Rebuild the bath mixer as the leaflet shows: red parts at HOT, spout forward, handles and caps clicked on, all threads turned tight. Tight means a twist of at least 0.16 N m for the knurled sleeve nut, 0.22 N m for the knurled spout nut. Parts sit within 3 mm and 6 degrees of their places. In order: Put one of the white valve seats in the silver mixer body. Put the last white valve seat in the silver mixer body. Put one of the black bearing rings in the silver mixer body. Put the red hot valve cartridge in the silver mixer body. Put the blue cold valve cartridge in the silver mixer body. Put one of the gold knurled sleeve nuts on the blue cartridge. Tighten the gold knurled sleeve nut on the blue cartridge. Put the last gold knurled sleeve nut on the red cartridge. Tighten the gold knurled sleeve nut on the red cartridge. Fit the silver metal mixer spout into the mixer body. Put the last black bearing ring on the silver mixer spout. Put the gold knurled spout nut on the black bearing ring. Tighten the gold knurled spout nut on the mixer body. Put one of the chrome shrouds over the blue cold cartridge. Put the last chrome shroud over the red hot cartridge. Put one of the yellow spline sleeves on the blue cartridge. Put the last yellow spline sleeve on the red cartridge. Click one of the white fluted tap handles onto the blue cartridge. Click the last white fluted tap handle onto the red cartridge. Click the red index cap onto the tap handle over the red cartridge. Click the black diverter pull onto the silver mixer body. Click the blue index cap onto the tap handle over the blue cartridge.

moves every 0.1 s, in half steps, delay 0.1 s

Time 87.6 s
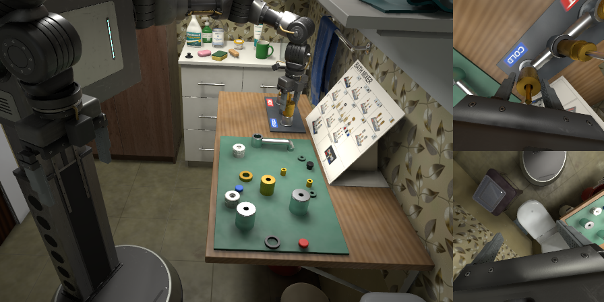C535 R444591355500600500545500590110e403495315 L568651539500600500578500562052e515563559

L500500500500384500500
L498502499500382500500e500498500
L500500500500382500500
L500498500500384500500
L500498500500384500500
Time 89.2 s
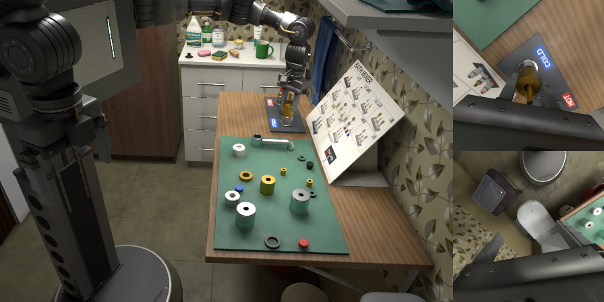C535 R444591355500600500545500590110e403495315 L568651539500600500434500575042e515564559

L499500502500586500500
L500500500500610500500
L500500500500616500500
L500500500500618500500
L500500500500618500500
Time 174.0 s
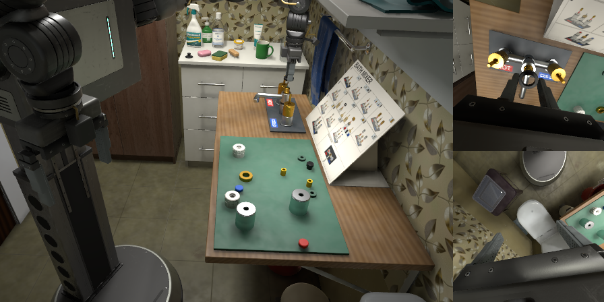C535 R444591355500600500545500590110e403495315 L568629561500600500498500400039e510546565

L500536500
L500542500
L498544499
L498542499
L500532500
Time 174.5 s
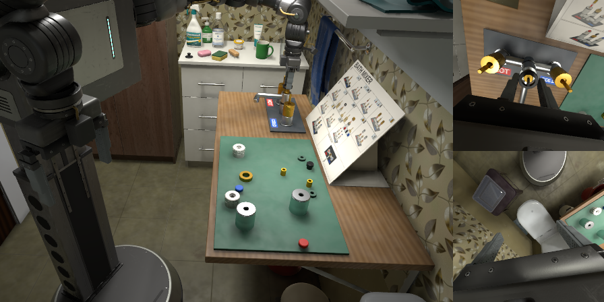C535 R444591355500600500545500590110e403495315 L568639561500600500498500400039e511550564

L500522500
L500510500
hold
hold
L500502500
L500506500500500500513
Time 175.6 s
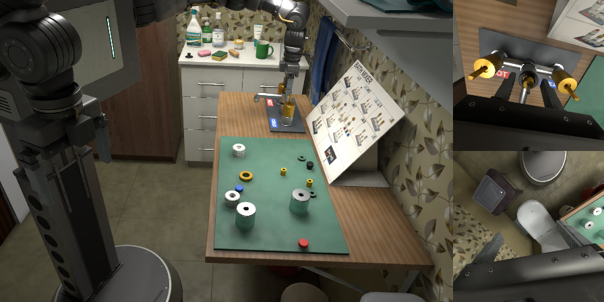C535 R444591355500600500545500590110e403495315 L568644561500600500498500400052e511552564

L496462494
L491448487
L488442478500496500500
L485446468500490500500
L480458456500486500500
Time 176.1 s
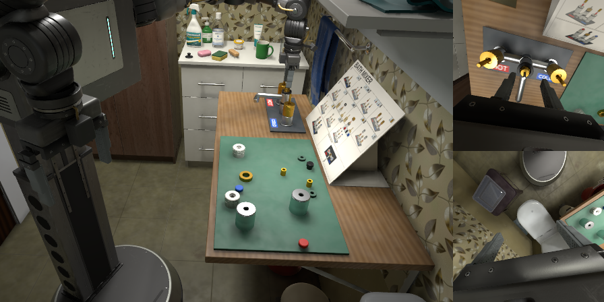C535 R444591355500600500545500590110e403495315 L567633558500600500500500400052e509549566

L473474444500482500500
L467486432499478502500
L463502418499472502500e501494498
L458516407499470502500e506490492
L455528399500468500500e515496483
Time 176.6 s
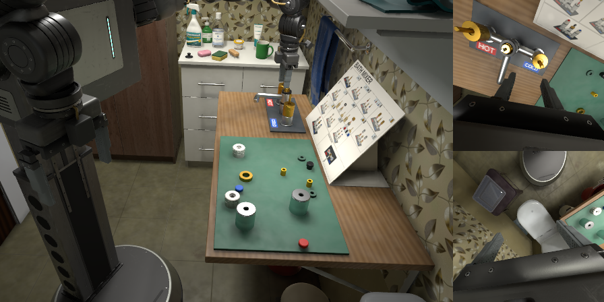C535 R444591355500600500545500590110e403495315 L560629542500600500519500402052e507547568

L455534394500466500504e520500479
L455540394497466501500
L456542397497466501500
L456540397497466501500
L459540396499466502500
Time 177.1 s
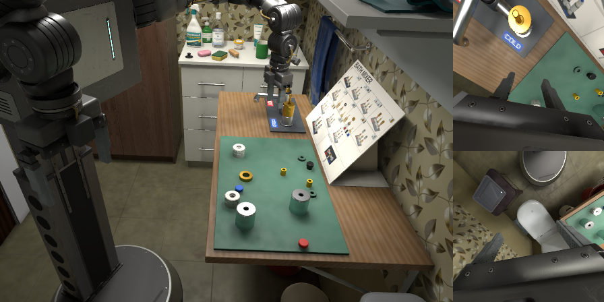C535 R444591355500600500545500590110e403495315 L549638517501600500546500411056e513547562

L458540393499466502500
L458538393500466500500e548512423
L458534393498466499500e544512417
L458530393498466499500
L456528392499464502500
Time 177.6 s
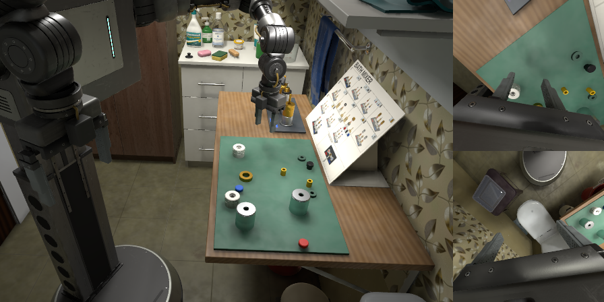C535 R444591355500600500545500590110e403495315 L539647491501600500569500428056e524550545

L456524392499464502500
L456522392500466500500
L459522396500468500500e524520395
L461522409498472499500e517516405
L466522425498474499500e509520420
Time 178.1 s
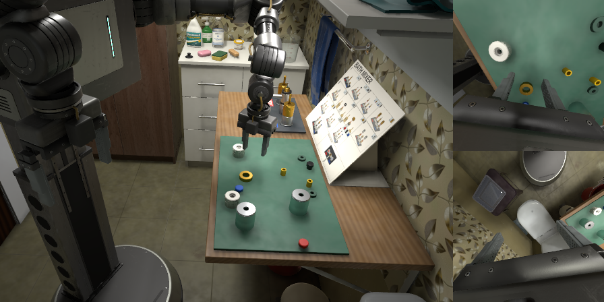C535 R444591355500600500545500590110e404495315 L528653464500600501587500451056e532556520

L473520442500480500500
L481516457500486500500
L489512474500492500500
L493506487
L498500495498498499500
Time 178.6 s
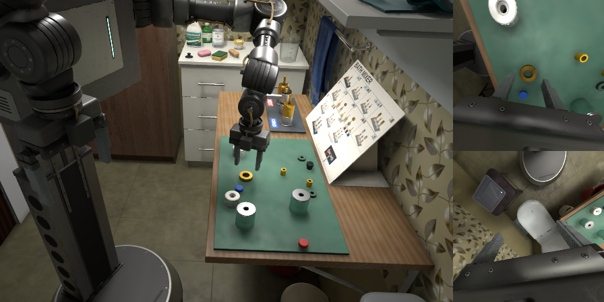C535 R444591355500600500545500590110e403495315 L523658453500600501593500463056e534561505

hold
hold
hold
hold
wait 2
L499516502
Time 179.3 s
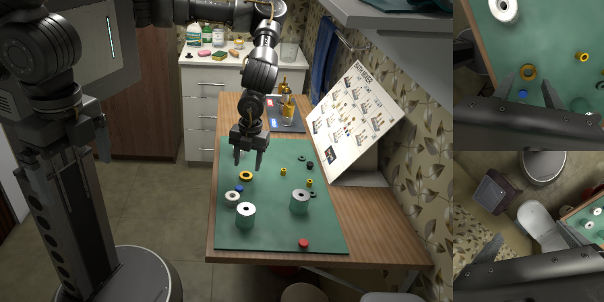C535 R444591355500600500545500590110e403495315 L523658452501600500593499464056e534561505

L499532502
L499542502
L500540500
L500534500
L500522500
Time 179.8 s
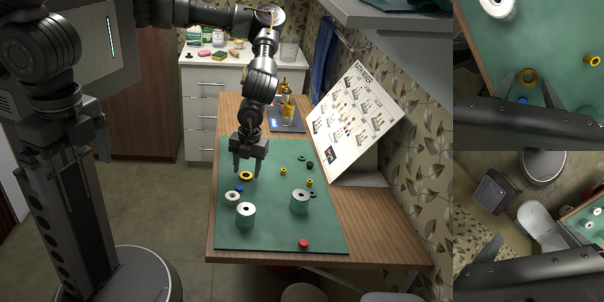C535 R444591355500600500545500590110e403495315 L523666452501600500593500464056e533566504

L500510500
L500504500500500500500
hold
L500500500500500500476
hold
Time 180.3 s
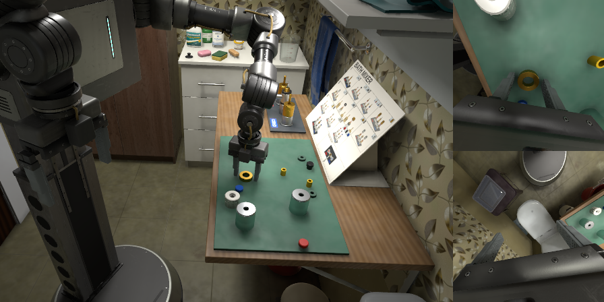C535 R444591355500600500545500590110e403495315 L523668452500600500593500464056e533568504

hold
hold
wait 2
L499496502
L501482503
L504468509
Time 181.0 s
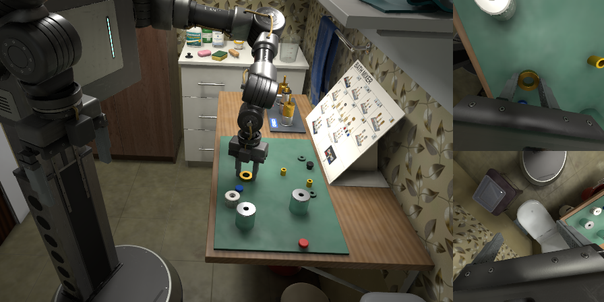C535 R444591355500600500545500590110e403495315 L523668452500600500593500463041e533568504

L511454523
L516448544499496502500
L527448565499486502500e497456572
L534454587502474501500e491456588
L540460599502466501500
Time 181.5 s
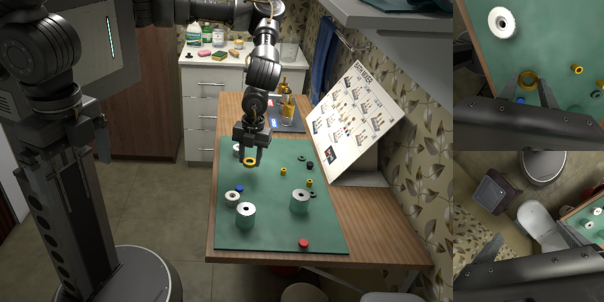C535 R444591355500600500545500590110e403495315 L526657460500600500594500467041e533560514

L542464602500464500500
L544468603500464500500
L545468606500466500500
L543468605500466500500
L543468605500464500500e458480584
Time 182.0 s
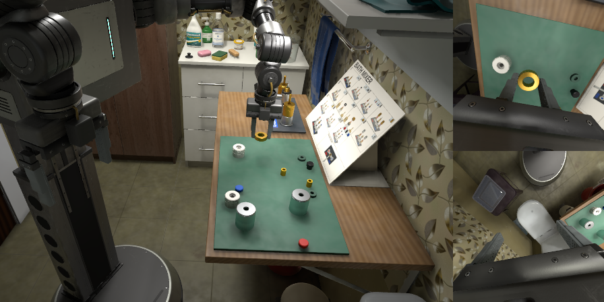C535 R444591355500600500545500590110e403495315 L537648485500600500600500496041e527554539

L541468604502464501500
L541466604502464501500
L542466602501464498500
L543468605501464498500
L543466605500466500500e463484546
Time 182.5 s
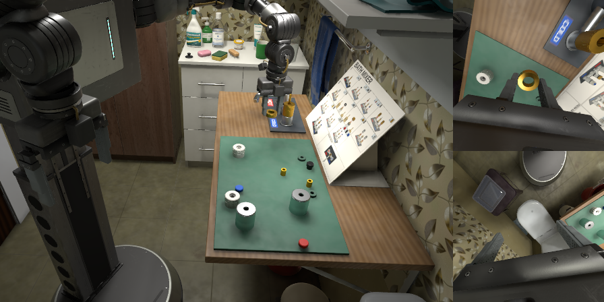C535 R444591355500600500545500590110e403495315 L547640511500600500597500526041e516551558

L542466602500466500500e469476536
L544466603503464499500
L542468602503464499500
L542472602502466501500
L542478600500468500500
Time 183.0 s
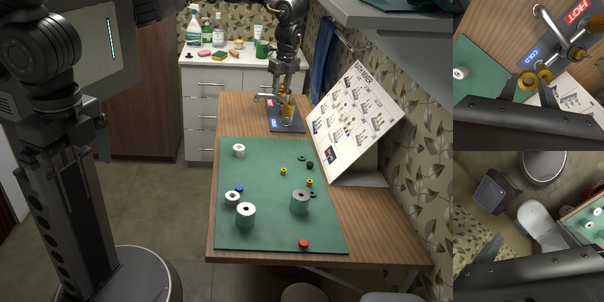C535 R444591355500600500545500590110e403495315 L558632537500600500584500554041e508548567

L540484590501470498500
L535490576503474499500
L528496559503480499500
L521500542503486499500
L512502524503492499500
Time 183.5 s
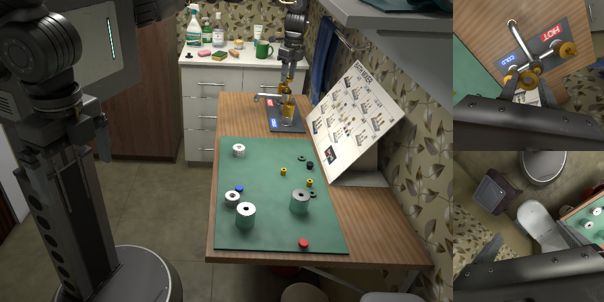C535 R444591355500600500545500590110e403495315 L566629558500600499569501572041e509547567

L507500513
L503500504500498500500
hold
hold
L500498500
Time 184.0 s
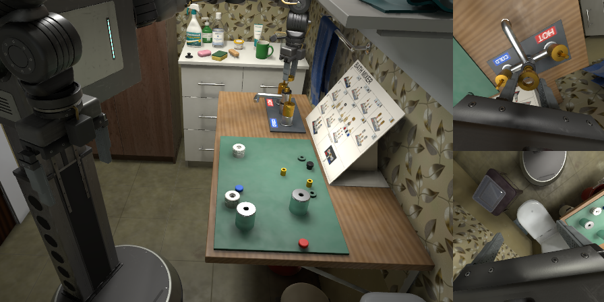C535 R444591355500600500545500590110e403495315 L568629561500600500566500575041e510548565

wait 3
L500512500
L500524500
L498536499
L498538499e502510501
L500534500e504506497
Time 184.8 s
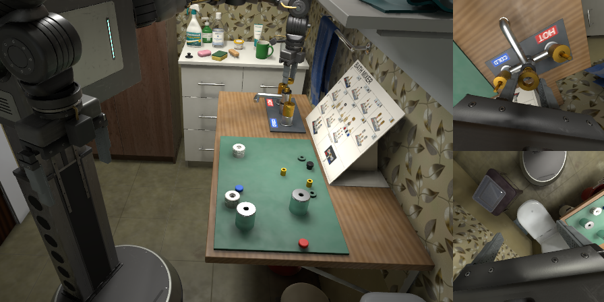C535 R444591355500600500545500590110e403495315 L568634561500600500566500575041e510549565

L500524500
L500514500
hold
hold
hold
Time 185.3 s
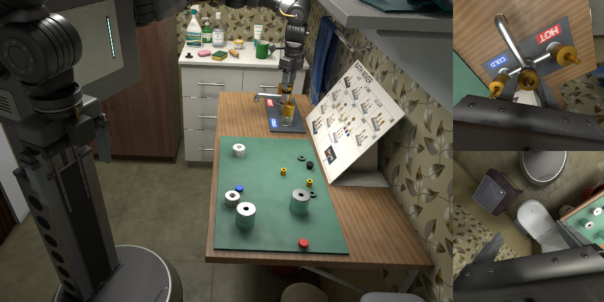C535 R444591355500600500545500590110e403495315 L568639561500600500566500575041e511551564

L500500500
L500502500
L500504500
L498504499500508500500
L500502500500544500500
L500502500500584500500
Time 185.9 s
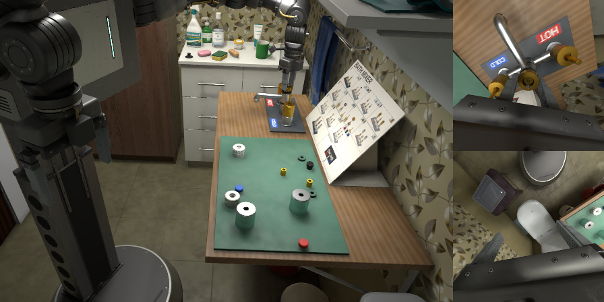C535 R444591355500600500545500590110e403495315 L568640561500600500567500574041e511551564

L500500500500610500500
L500500500500616500500
L500500500500616500500
L500500500500616500500
L500500500500616500500
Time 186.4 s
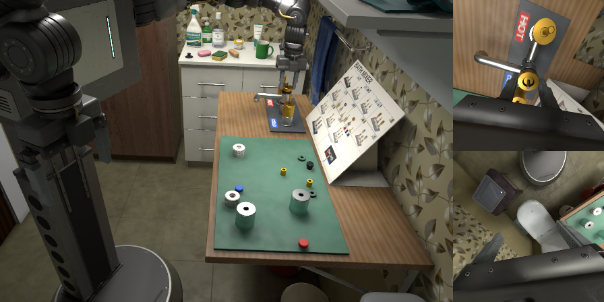C535 R444591355500600500545500590110e403495315 L568640561500600500600500498041e511550564

L500500500500616500500
L500500500500616500500
L500500500500616500500e500506500
L500500500500618500500
L500500500500616500500
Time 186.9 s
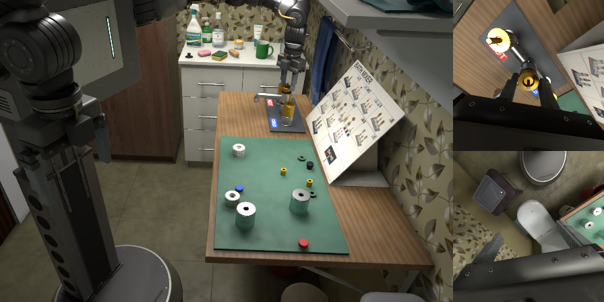C535 R444591355500600500545500590110e403495315 L568640561500600500553500415041e511549564

L500500500500616500500
L500500500500616500500
L500500500500618500500e500506500
L500500500500618500500
L500500500500616500500
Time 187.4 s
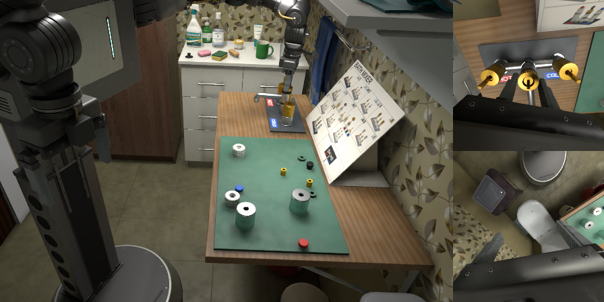C535 R444591355500600500545500590110e403495315 L568640561500600500458500409041e511549564

L500500500500616500500e501500503
L500500500500616500500
L500500500500610500510
L500500500500574500500
L500500500500532500500
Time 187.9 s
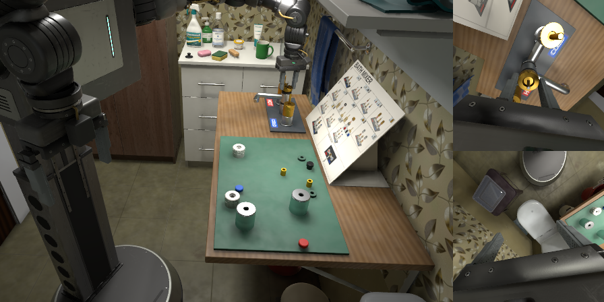C535 R444591355500600500545500590110e404495315 L568640561500600500401500484041e511549564

hold
L500500500500492500500
L500500500500454500500
L500500500500414500500
L498500499500390500500
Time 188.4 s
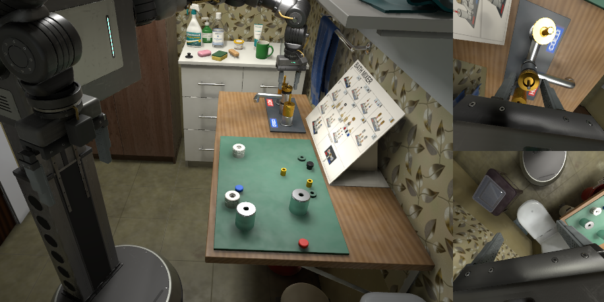C535 R444591355500600500545500590110e404495315 L568641561500600500401500487051e511549564

L498500499500384500500
L499500502500382500500
L500500500500384500500
L499500502500384500500
L500498500500384500500
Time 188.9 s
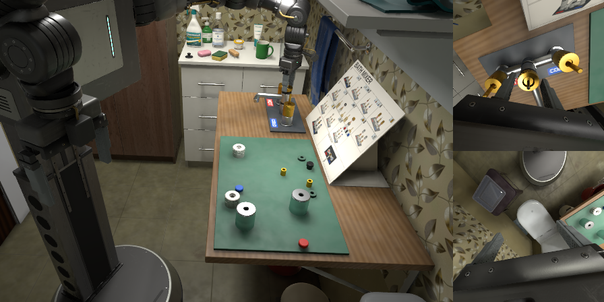C535 R444591355500600500545500590110e404495315 L568641561500600500455500411051e511552565

L500498500500382500500e501502503
L500500500500382500500
L501500498500384500500
L498500499500384500500
L500500500500382500500e498498499
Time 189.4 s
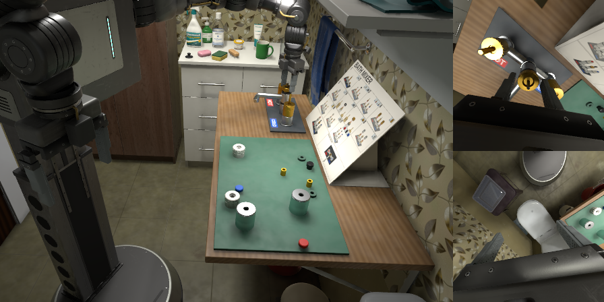C535 R444591355500600500545500590110e403495315 L568641561500600500550500413051e511554565

L497500501500382500500
L501498498500382500500
L498500499500384500500e500502500
Re498502499 L500500500500384500500
L500500500500384500500e500496500
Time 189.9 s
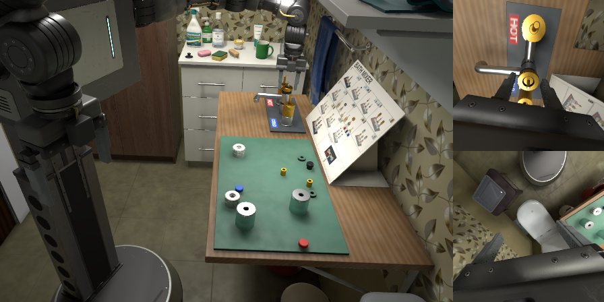C535 R444591355500600500545500590110e404495315 L568641561500600500600500496051e510554565

L500500500499384502500
L501496498500384500500e500492496
L497500501500382500500
L500500500500382500500e502498501
L500500500500382500500
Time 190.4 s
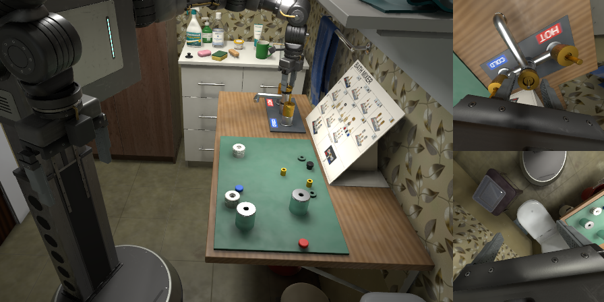C535 R444591355500600500545500590110e403495315 L568640561500600500558500581051e511554565

L500500500500384500500
L498500499500382500500e501498503
L500500500498382499500
L501498498498382499500
L497500501500390500500
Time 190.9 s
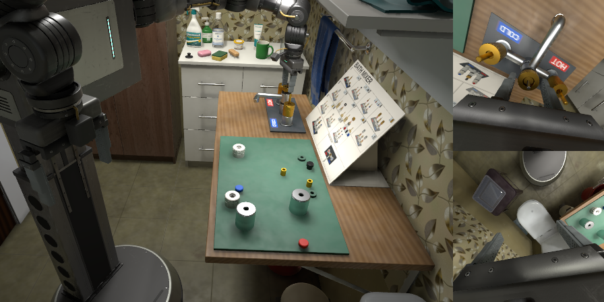C535 R444591355500600500545500590110e403495315 L568641561500600500463500593051e511554565

L500500500500426500500
hold
L500500500500494500500
hold
hold
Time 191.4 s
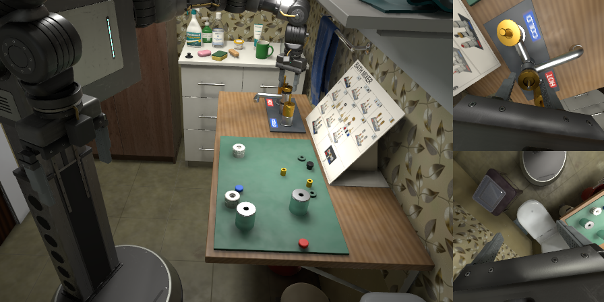C535 R444591355500600500545500590110e403495315 L568641561500600500421500561051e510556565

L500498500500500500481
hold
L500500500
hold
L500500500500524500500e502492501
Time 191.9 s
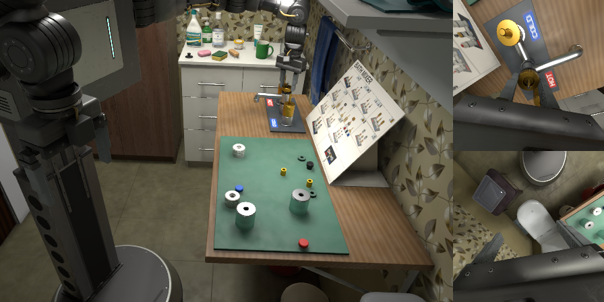C535 R444591355500600500545500590110e403495315 L568641561500600500421500561041e510556565

L500500500500566500500
L500500500500600500500
L500500500500614500500
L500500500500616500500
L500500500500618500500e500486496
